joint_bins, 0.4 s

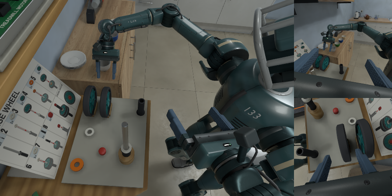R joints 107 65 -108 79 -52 73 -65, 524 -337 1002, 16 54 -83, 96 -28 0, 57. L joints 66 40 -17 122 -65 71 -18, 341 71 1266, 6 -97 -22, -97 -1 -23, 110. Torso joints 361. Base. Camera 527 253 1625, -20 -56 -80, -97 24 7

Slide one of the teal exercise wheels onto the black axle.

121 127 128 127 127 122 125 133 128 128 128 128 128 128 128 255 128 128 128 128
